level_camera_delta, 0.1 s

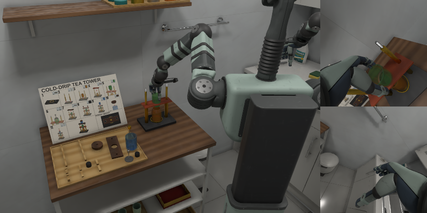R 612 451 1178, 0 100 0, 1 0 100, 81, tips 13 -10 103, 18 89 104, 3 90 105, -11 90 102. L -18 697 1264, 2 100 1, 40 0 -92, 67, tips 13 1 105, 20 -79 105, 5 -79 105, -8 -34 54. Base. Camera 879, 0 52 85, 100 0 0

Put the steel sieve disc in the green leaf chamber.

R500500500 L500498500500500500501t500500500i500501500m500501500r500500500 B500500500
